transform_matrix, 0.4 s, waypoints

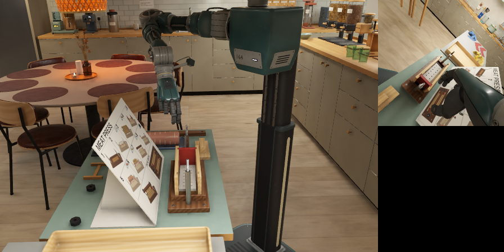R 347 -106 205, -6 -11 -99, 36 92 -12, 55, tips 15 12 124, 24 82 125, 6 82 125, -10 40 66, -22 39 59. Base. Camera 913 835 622, -52 -77 -38, -82 57 -2
matrix: -0.931 0.360 -0.062 0.347 0.365 0.925 -0.110 -0.106 0.018 -0.125 -0.992 0.205; gripper: 0.055; thumb: 0.015 0.012 0.124; index: 0.024 0.082 0.125; middle: 0.006 0.082 0.125; ring: -0.010 0.040 0.066; little: -0.022 0.039 0.059
base: 0.000 0.000 0.000

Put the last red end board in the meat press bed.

matrix: -0.994 -0.110 0.006 0.359 -0.110 0.988 -0.111 -0.234 0.007 -0.111 -0.994 0.176; little: -0.021 0.039 0.059
